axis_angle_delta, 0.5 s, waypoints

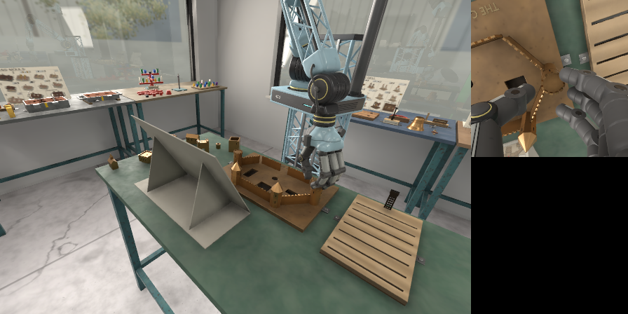R 418 438 110, 0 11 -99, 7 99 11, 46, tips 0 -33 176, 30 22 176, 0 37 179, -30 22 176. Base. Camera 948 794 483, -46 -75 -47, -86 51 3

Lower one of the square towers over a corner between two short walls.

position: 6.1 -9.9 2.7; rotation: -0.08 0.05 -1.00 12.6; gripper: 7.8; thumb: 0.0 -1.7 -0.1; index: 0.0 2.5 0.2; middle: 0.0 1.6 -0.1; ring: 0.0 2.5 0.2
base: 0.0 0.0 0.0
